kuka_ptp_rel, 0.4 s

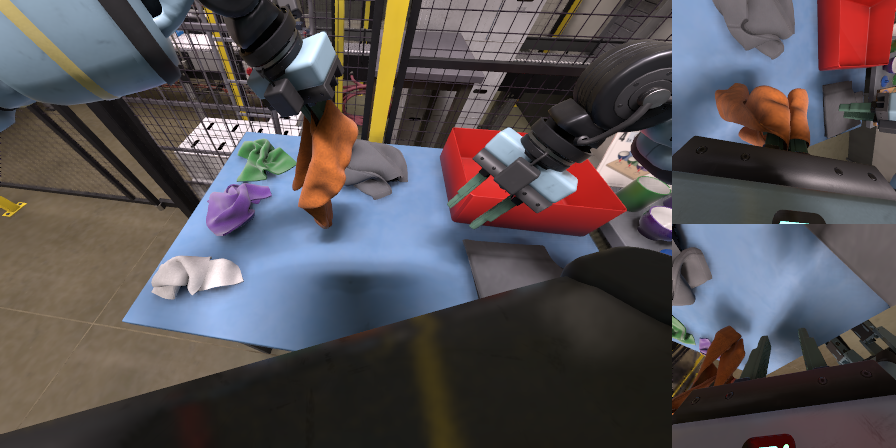R joints 110 83 -70 133 -72 82 -67, 362 -293 202, 7 34 -94, -87 -43 -23, 39. L joints 129 12 -82 84 107 -72 35, 507 -92 293, 4 -49 -87, -63 -69 36, 4. Torso joints 405. Base. Head -14 54. Camera 185 -18 500, 56 -14 -81, -25 -97 0

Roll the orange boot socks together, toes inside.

R: PTP_REL {A1 -0.02, A2 0.03, A3 -0.01, A4 -0.02, A5 0.01, A6 -0.01, A7 -0.06}
L: PTP_REL {A1 2.82, A2 -5.62, A3 -0.98, A4 -5.45, A5 -0.74, A6 -7.82, A7 -11.77}
L: GRIP(0.0)
